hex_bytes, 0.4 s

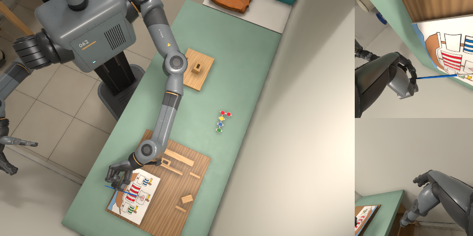R -574 743 42, 74 49 -46, -53 1 -85, 96, tips 17 -13 122, 29 106 124, 6 107 125, -18 107 121. L -235 791 -77, -34 6 -94, 83 -46 -33, 0, tips 17 -38 107, 24 -50 109, 6 -44 69, -13 -41 61. Camera 1654, 1 97 26, 100 -1 0

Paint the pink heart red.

80180180380080080000080080080080080080080080080080080080084A7A37F2800800800FEF800800800800800800800800800800800800
